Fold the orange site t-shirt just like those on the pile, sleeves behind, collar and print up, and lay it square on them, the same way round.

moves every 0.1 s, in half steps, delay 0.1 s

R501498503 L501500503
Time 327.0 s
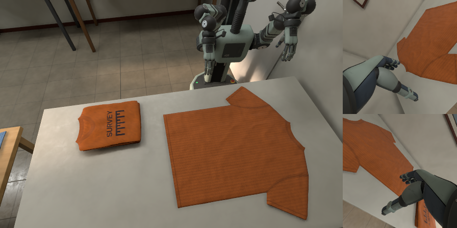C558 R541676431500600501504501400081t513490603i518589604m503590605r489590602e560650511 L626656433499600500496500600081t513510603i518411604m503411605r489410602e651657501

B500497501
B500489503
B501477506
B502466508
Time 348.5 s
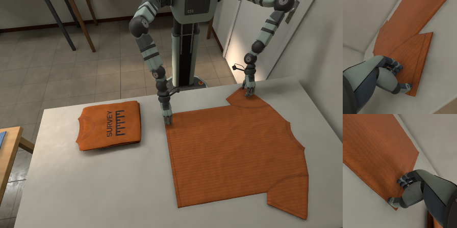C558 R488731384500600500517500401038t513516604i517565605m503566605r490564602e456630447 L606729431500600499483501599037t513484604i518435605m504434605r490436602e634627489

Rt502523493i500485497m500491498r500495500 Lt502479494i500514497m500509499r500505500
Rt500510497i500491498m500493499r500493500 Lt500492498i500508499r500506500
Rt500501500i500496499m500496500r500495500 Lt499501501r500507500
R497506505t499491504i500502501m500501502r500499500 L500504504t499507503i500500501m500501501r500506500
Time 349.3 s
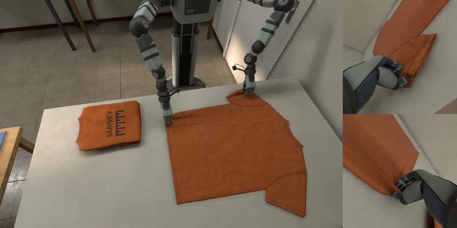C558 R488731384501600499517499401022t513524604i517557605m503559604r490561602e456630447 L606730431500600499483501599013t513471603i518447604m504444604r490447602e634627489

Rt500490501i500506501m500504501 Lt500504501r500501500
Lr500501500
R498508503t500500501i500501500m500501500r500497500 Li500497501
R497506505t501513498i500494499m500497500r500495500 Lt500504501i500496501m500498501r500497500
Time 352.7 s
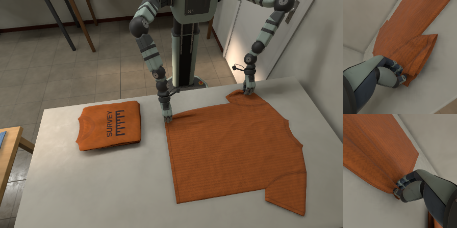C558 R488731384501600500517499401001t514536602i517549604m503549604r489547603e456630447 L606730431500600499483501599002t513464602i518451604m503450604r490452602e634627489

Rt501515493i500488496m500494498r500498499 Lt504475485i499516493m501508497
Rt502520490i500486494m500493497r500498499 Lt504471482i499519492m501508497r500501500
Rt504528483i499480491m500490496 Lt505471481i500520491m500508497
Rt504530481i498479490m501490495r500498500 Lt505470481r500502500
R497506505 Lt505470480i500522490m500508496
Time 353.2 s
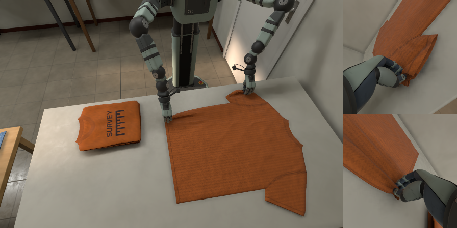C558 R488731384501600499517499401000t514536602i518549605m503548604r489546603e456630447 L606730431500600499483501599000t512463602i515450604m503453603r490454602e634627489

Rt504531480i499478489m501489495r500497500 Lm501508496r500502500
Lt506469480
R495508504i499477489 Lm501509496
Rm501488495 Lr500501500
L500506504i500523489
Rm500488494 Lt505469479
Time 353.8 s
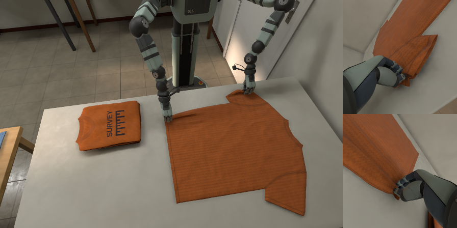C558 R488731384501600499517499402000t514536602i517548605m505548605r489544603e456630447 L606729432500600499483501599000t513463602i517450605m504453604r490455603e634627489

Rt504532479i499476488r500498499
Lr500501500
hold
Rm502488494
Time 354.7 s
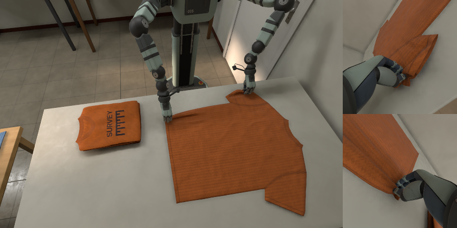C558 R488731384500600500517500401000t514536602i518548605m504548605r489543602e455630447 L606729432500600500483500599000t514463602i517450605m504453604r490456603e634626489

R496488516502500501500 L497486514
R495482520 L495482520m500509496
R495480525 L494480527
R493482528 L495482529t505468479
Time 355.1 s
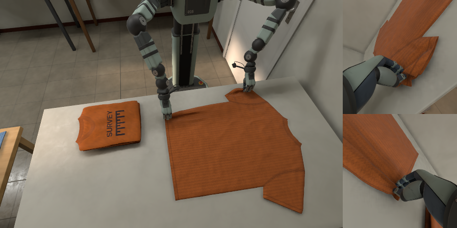C558 R487728388500600500517500401000t514536602i518548605m504548605r489543602e452626448 L606726436500600500484500599000t514463602i518451605m504454604r490456603e636624492

R493488533 L495490534i499523489
R494496536 L496496537m500509495
R495500538 L494498540502500501500i499524488m500510495r500501500
R493500542 L493498542m501510495
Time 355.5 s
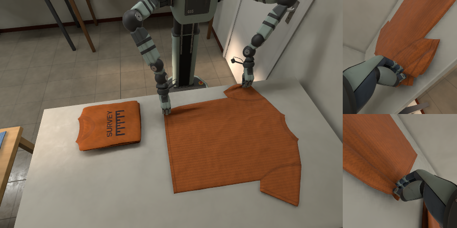C558 R486727396500600500517500401000t514536602i518548605m504548605r489543602e448622450 L604725443500600501484499599000t514462602i517450605m502454604r490456603e639622495

R491498545 L491498545
R492498546 L491498548i499525488
R491500548 L493498549
R491500548 L492500551
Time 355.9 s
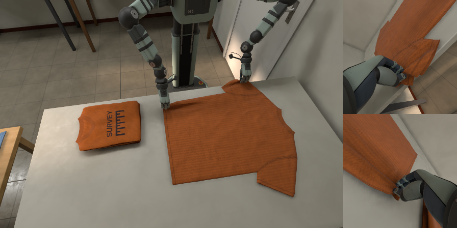C558 R484726406500600500517500401000t514536602i518548605m504548605r489543602e444620452 L603724453500600501484499599000t514463602i518450605m504454604r490457603e642623500

R491498548 L492500551
R493498549 L492500551e516514525
R491500548e479502509 L491500548e515516531
R492500546e481504510 L493500549
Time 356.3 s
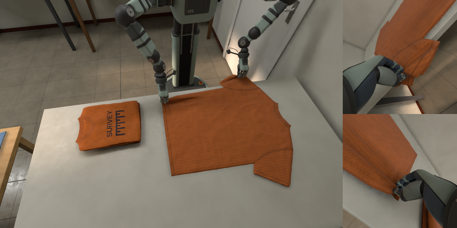C558 R483726416500600500517500401000t514536602i518548605m504548605r489543602e439620454 L601725464500600501484499599000t514463603i518450605m504454604r490457603e646625506

R493500544e483504509 L492498546
R493500542e483504509 L493498544
R492500539e486502508 L494500540498500499500
R493500537502502501500e490502506 L495500538
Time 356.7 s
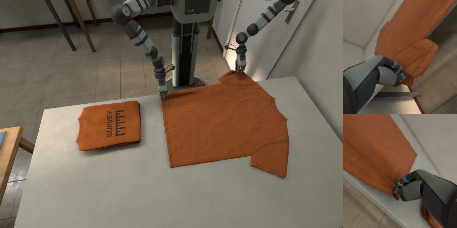C558 R481726425500600500517500401000t514536602i518548605m504548605r489543602e435620456 L599724473500600501484499599000t514463603i518450605m504454604r490457603e649629514

R495498534 L494500536
R496498532500500500500 L496500532
R495500525 L496500528
R494500519 L495498520
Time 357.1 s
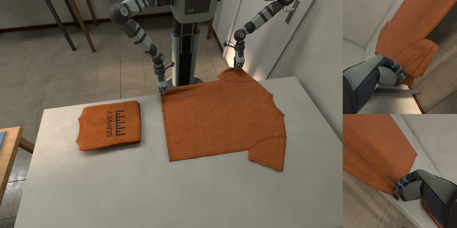C558 R480726432500600501516501401000t514536602i518548605m504548605r489543602e433620458 L598725480500600501484499599000t514463603i518450605m504454604r490457603e651634521

R497500514 L498498515
R500500509 L499500511
R499500506 L499500506
hold
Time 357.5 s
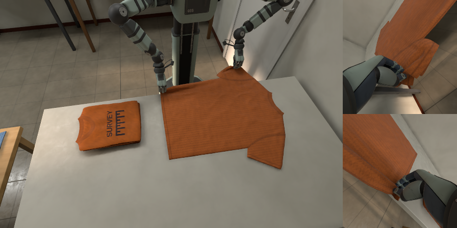C558 R480726434500600501516501401000t514536602i518548605m504548605r489543602e432621458 L598724482500600501484499599000t514463603i518450605m504454604r490457603e651635523

hold
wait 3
L500500504
hold
R499498502
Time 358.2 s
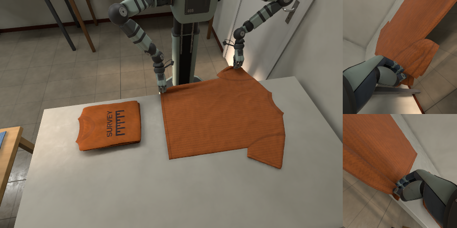C558 R480726434500600501516501401000t514536602i518548605m504548605r489543602e432621458 L598724482500600501484499599000t514463603i518450605m504454604r490457603e651635523

hold
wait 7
R498498499498500499500 L499490493498500499500
R498496499 L501480482
R498494499 L499474477
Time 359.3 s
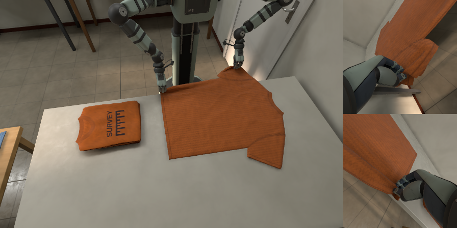C558 R480726433500600500516500401000t514536602i518548605m504548605r489543602e431621459 L598723481500600500484500599000t514463603i518450605m504454604r490457603e651633522

R499494497 L500472475t504468478
R499494497 L502470471
R499492497 L503468470
R499492497 L506466469
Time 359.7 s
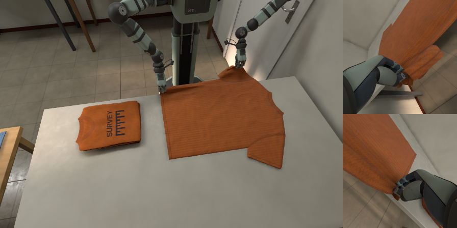C558 R480725433500600500516500401000t514536602i518548605m504548605r489543602e431619459 L599717474501600499484501599000t514463602i518450605m504454604r490457603e649621515

R498492495 L507464467500498500500
R501490494 L508462465
R501490494 L507462463
R500490491 L506462460
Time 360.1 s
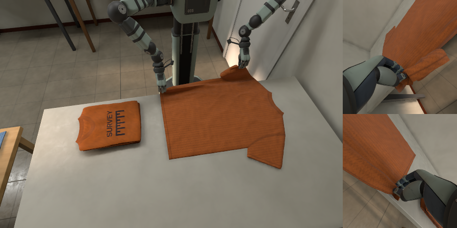C558 R480723431500600500516500401000t514536602i518548605m504548605r489543602e432618459 L601708466501600499483501599000t514463602i518450605m504454604r490457603e643608507

R502488488 L506460457
R502488488 L507460456
R502488488 L507462456
R502490485 L508466454
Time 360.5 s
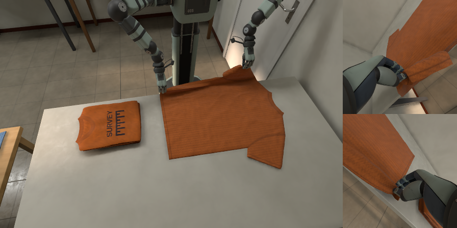C558 R480721428500600500516500401000t514536602i518548605m504548605r489543602e433616459 L603700456501600499483501599000t514463602i518450605m504454604r490457603e638598505

R502490485 L507470451
R503492483 L508476449
R503494483 L508482449
R503496486500498500500 L508490449
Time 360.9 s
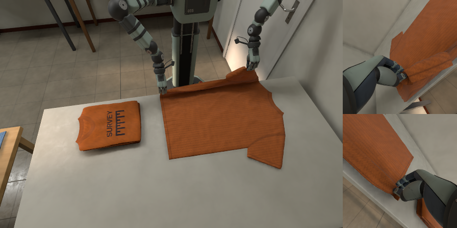C558 R481719424500600500516500401000t514536602i518548605m504548605r489543602e434614458 L604694444501600499483501599000t514463602i518450605m504454604r490457603e634594502

R503498486 L509498450
R502502488 L509506450
R501504489 L510514449
R501504489 L509524448
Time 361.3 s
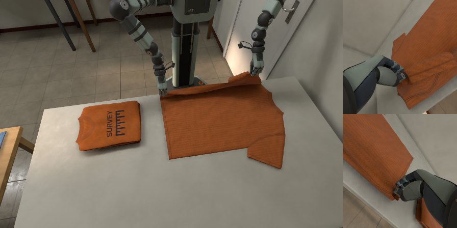C558 R482720421500600500517500401000t514536602i518548605m504548605r489543602e436615457 L606695433501600500483500599000t514463602i518450605m504454604r490457603e630596496

R501506489 L509530452
R502508492 L508534454
R501508494 L509538455
R500508496 L509542455
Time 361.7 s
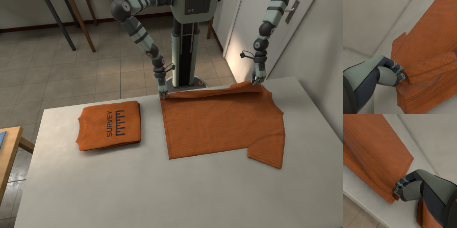C558 R482721418500600500517500401000t514536602i518548605m504548605r489543602e437616456 L608702421501600500483500599000t514463602i518450605m504454604r490457603e627603487

R500508496498500499500 L508542457
R501508494 L507540463
R500508496 L507538467e485548473
R501506498 L506536469
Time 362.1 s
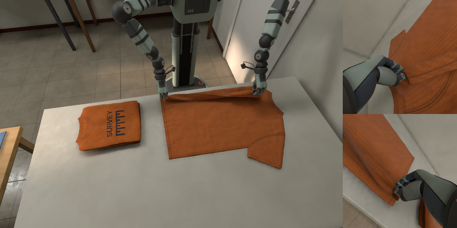C558 R482724416500600500517500401000t514536602i518548605m504548605r489543602e438618455 L610711411500600500483500599000t514463602i518450605m504454604r490457603e623612481

R501506498 L506534473
R501504498 L504528477
R500504500 L503524483
R500504500 L503520486
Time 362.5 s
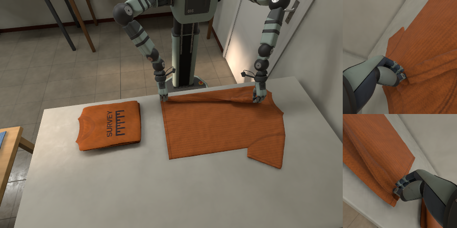C558 R482725416501600500517500401000t514536602i518548605m504548605r489543602e439619454 L611719405500600500483500598000t514463602i518450605m504454604r490457603e620620477

R500504500 L503516490
L502512492
R500500500 L502512492
R500500500 L503510495
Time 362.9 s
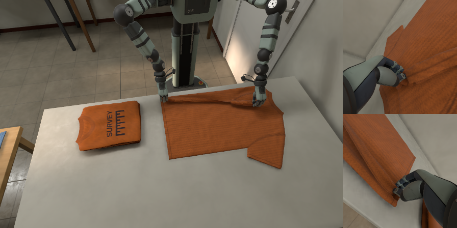C558 R482726415501600500517500401000t514536602i518548605m504548605r489543602e439619454 L612723402500600500483500598000t514463602i518450605m504454604r490457603e618624475

R500502500 L502508497
L501504498
hold
hold
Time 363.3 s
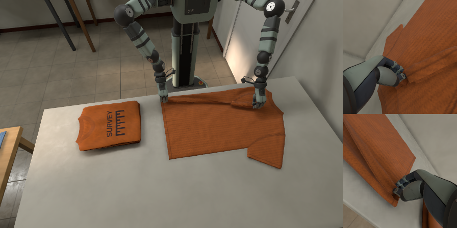C558 R483727415500600500517500401000t515536602i518548605m504548605r489543602e440619454 L612725401500600500483500598000t514463602i518450605m504454604r490457603e617625475

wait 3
R501498503 L502498501
hold
hold
L501498503
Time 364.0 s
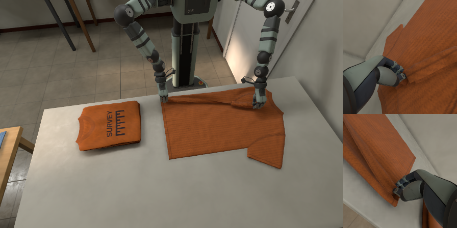C558 R483726415501600500517500401000t515536602i518548606m504548605r489543602e440619454 L612724401500600500483500598000t514463603i518450605m504454604r490457603e617625475

hold
Rt504532480 Lt504468479
R500500500t502524487i499481492m500491496r500501500 L501500498500502500500t503476486i499519492m500507497r500499500
R500502496501500503500t500508497i499492497m500497499r500504500 L502502497t500493497i499509497m500501500r500496500
R501502494t499492501i501502499m500504500r501508500 L501500494t499509502i501499500m499495501r500491500
R501500494t499494502i502500500m500501500r501505500 L501498494t499508502i503501500m500497501r500495500
R501498494t498490502i502503500m500504500r500506500 L501498494t499511502i502497500m500494501r500494500
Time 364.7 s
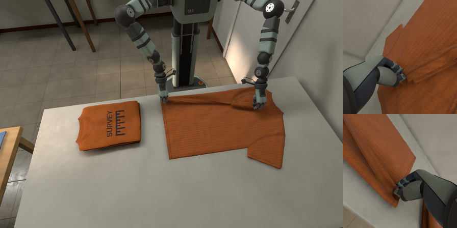C558 R483727414499600500517500401004t514533603i517549605m503549605r489548602e441620453 L612725400500600500484500599003t513466603i517451605m503451605r490451602e616627474

R501498494t498492501m500502500r500503500 L501498494t499505501i501499500m500499500r500499500
R501498494t499493500i500505500m500505500r500506500 L500498496t500505500i500496500m500496500r500496500
R500498496t500499500i500501500m500501500r500501500 L500498496t500501500i499499500m500499500r500499500
R500500496t500498500i500503500m500503500r500504500 L500498496t500503500i499496500m500496500r500496500
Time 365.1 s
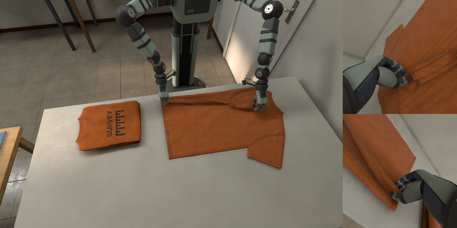C558 R483727412499600500517500401017t512524604i518553605m503553605r490553602e442620453 L613725398500600500483500599014t512474605i518448605m504448605r490448603e615627474

R501500494t501500500r500502500 L500498496t500501500i500499500m500499500r500499500
R503498495t500496500i500505500m500505500r500505500 L501498494t500504500i500496500m500496500r500496500
R501498494t500499500i500501500m500501500r500501500 L503500495t500501500i500499500m500499500r500499500
R501498494t500496500i500504500m500504500r500504500 L502500497t500504500i500496500m500496500r500496500
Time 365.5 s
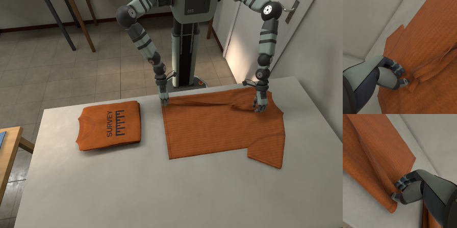C558 R483727410499600500517500401022t513522605i518557605m503556605r490557602e443620452 L613725396500600500483500599020t512477605i518445605m503444605r490445603e614629473

R501498494t500499500i500501500m500501500r500501500 L501498494t500501500i500499500m500499500r500499500
R501498494t500495500i500504500m500505500r500504500 L501496494t500504500i500496500m500496500r500496500
R502498497t500493500i500507500m500507500r500507500 L502498497t500506500i500494500m500494500r500493500
R501498498t500490500i500510500m500510500r500510500 L500498500t500509500i500491500m500491500r500490500
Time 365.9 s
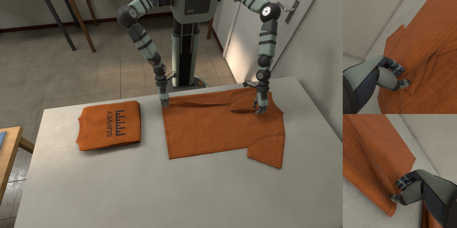C558 R484727408499600500517500401028t512519604i518560605m503560605r490560602e443620452 L613725394500600500483500599026t512480605i518442606m503441605r489441603e613630473

Rt500491500i500509500m500508500r500509500e497506501 L499498502t500510500i500490500m500490500r500490500
Rm500505500
hold
hold
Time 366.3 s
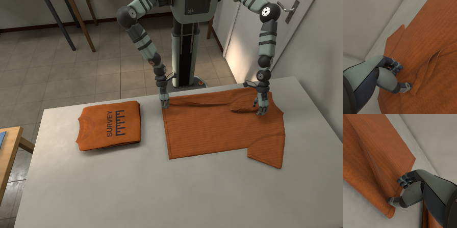C558 R484727408499600500517500401047t512510605i518569605m503569605r490570602e443620452 L613725394500600500483500599046t512490605i518431606m503431605r489431603e613630473

hold
hold
R501498498499500497500t500502500i499499500m500499500r500499500 L501498498t500499500i500501500m500501500r500502500
R501496494t500504500r500496500 L501498494502500501500t501496500r500504500
R501496489t501509500i500496500m500498500r500494500 L500496491t501491499i500504499m500502499r500505500
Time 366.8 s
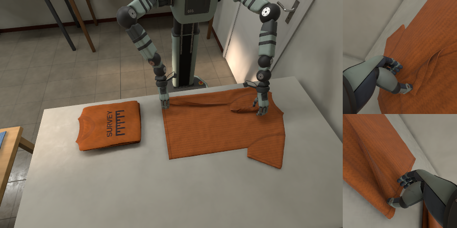C558 R484727408500600500517500401047t512510605i518569605m503569605r490570602e442621452 L613725394500600500483500599047t512490605i518431606m503430605r489431603e613631472

R503496486t500501500i500499500m501500500r500499500 L500496491t500499500i500501500m500501500r500501500
R503496486t500498500i500499500m500499500 L503496490t500502500m500501500r500498499
R502496485 L504494489
R503494483 L502494488r500499500
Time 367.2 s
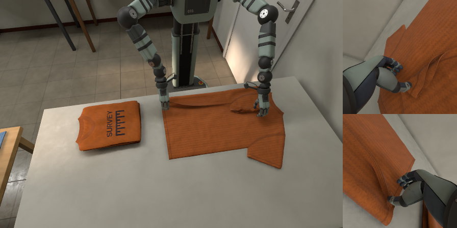C558 R484726404501600500517500401043t513512605i518568605m504568605r489568602e444621451 L614724391500600501483499599043t513487605i518432605m503432605r489433602e611632471

R505494480 L501492487
R506494478 L502492488
R505492475 L502490488
R505490475 L502488488
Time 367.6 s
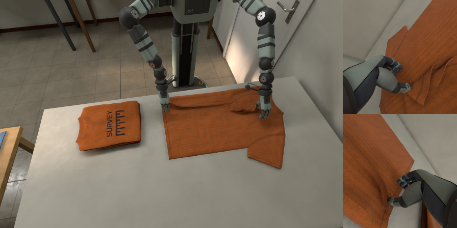C558 R485725399500600500517500401044t512511605i517567605m503568605r489568602e447621450 L614723387500600501483499599044t513488605i518432606m503432605r489432602e608634470

R505488475 L502486488
R505486475 L503484490
R505482475 L502482492
R503480479 L501480494
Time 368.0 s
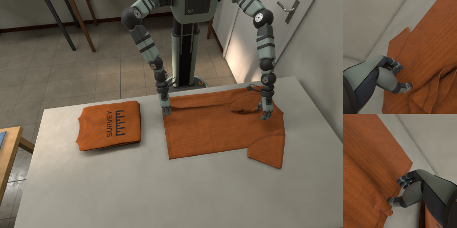C558 R486723393500600500517500401044t512511605i517567605m503568605r489568602e449620450 L615720384500600501483499599044t513488605i518432606m503432605r489432602e606635470

R504476481 L503478495
R503472483 L501476498
R502470488 L500474500
R502470492 L500474500
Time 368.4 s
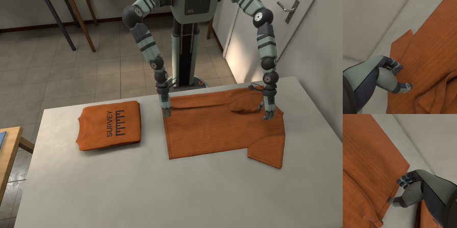C558 R487718388501600500517500401044t512511605i517567605m503568605r489568602e450617450 L615716382500600501483499599044t513488605i518432606m503432605r489432602e606632469

R501468494 L501472503
R499470497 L501474503
R501472498 L501474503
R501476498 L498478503
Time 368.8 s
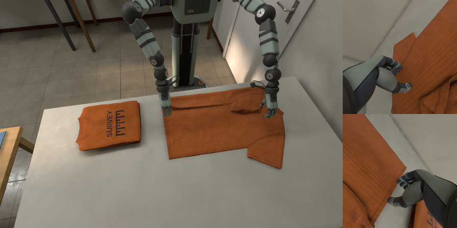C558 R487711387501600500517500401044t512511605i517567605m503568605r489568602e450613451 L615710382500600501483499599044t513488605i518432606m503432605r489432602e607628470

R501478498 L501480503
R499486502 L500490504
hold
hold
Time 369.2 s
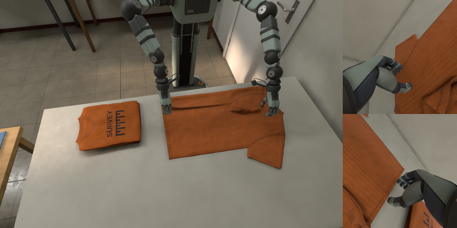C558 R487708386501600500517500401044t512511605i517567605m503568605r489568602e449611451 L615708382500600501483499599044t513488605i518432606m503432605r489432602e607626470

hold
B502500500
B506500500
B513500500
L500500500 B520500500
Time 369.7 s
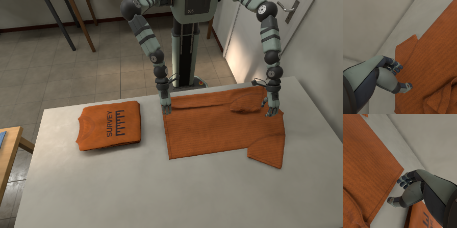C558 R487708385501600500517500401044t512511605i517567605m503568605r489568602e450611448 L616707381500600500483500599044t513488605i518432606m503432605r489432602e608626467

R502502497 B527500500
B533499500
B538499500
B541499500
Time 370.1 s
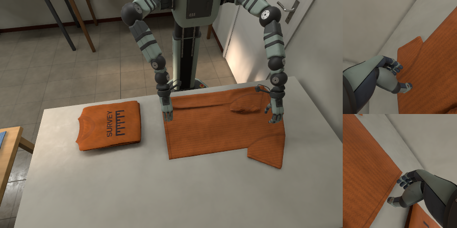C558 R490708371500600500517500401044t512511605i517567605m503568605r489568602e453611434 L618707367500600501483499599044t513488605i518432606m503432605r489432602e610627453

B544500500
B547500500
B548499499
B549499499
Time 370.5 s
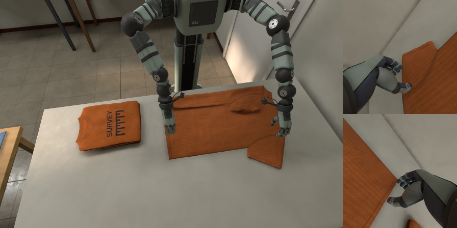C558 R493708352501600500517500401044t512511605i517567605m503568605r489568602e456611414 L621707348500600501483499599044t513488605i518432606m503432605r489432602e613626433

B548499500
B546500500
B543500500
B540499500
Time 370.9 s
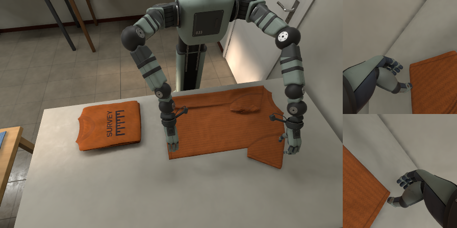C558 R496708331501600500517500401044t512511605i517567605m503568605r489568602e459611394 L624708326500600501483499599044t513488605i518432606m503432605r489432602e617626412

B535499500
B530500500
B524500500
B518499500
